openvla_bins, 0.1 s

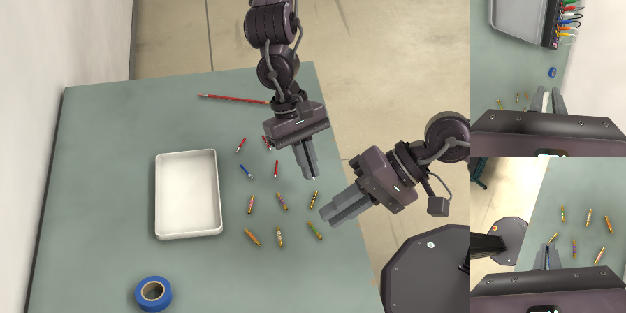R 142 28 1252, 31 89 33, -89 39 -22, 5. L 149 90 1019, -76 57 31, -61 -46 -64, 16. Camera 955, -7 -72 -69

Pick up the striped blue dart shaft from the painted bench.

126 130 121 133 140 134 0 128 128 128 158 105 116 36
